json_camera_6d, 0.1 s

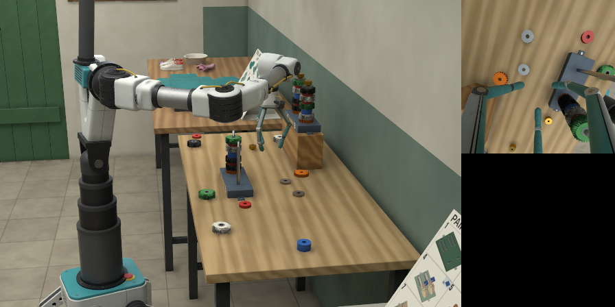R 134 -30 2341, -1 94 34, -100 -3 5, 69, tips 0 -41 199, 35 21 199, -36 20 199. Base. Camera 917, 0 -94 -34
{"arm": {"position": [0.134, -0.030, 2.341], "rotation": [-0.054, 0.342, -0.938, -0.998, -0.030, 0.046], "gripper": 0.069, "thumb": [0.000, -0.041, 0.199], "index": [0.035, 0.021, 0.199], "middle": [-0.036, 0.020, 0.199]}, "base": [0.000, 0.000, 0.000]}

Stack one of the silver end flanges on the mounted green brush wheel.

{"arm": {"position": [0.185, 0.022, 2.351], "rotation": [-0.054, 0.343, -0.938, -0.999, -0.019, 0.050], "gripper": 0.069, "thumb": [0.000, -0.041, 0.199], "index": [0.035, 0.021, 0.199], "middle": [-0.036, 0.020, 0.199]}, "base": [0.000, 0.000, 0.000]}
